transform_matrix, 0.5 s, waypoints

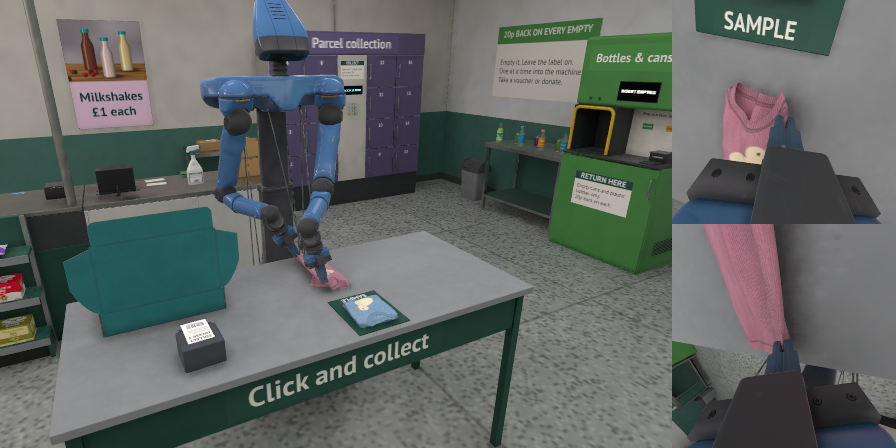R 257 -50 41, 5 46 -88, 0 -89 -46, 3. L 547 -54 42, 13 21 -97, 1 -98 -21, 4. Base. Camera 1941 -712 830, -84 43 -34, 46 89 -1
right matrix: 0.999 0.000 0.049 0.257 -0.023 -0.885 0.464 -0.050 0.043 -0.465 -0.884 0.041; gripper: 0.003
left matrix: 0.992 0.008 0.129 0.547 -0.020 -0.977 0.211 -0.054 0.128 -0.212 -0.969 0.042; gripper: 0.004
base: 0.000 0.000 0.000

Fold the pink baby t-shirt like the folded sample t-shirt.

right matrix: 1.000 -0.009 0.029 0.257 -0.020 -0.919 0.394 -0.073 0.023 -0.394 -0.919 0.025; gripper: 0.000
left matrix: 0.990 0.003 0.139 0.546 -0.021 -0.985 0.173 -0.078 0.137 -0.174 -0.975 0.026; gripper: 0.000
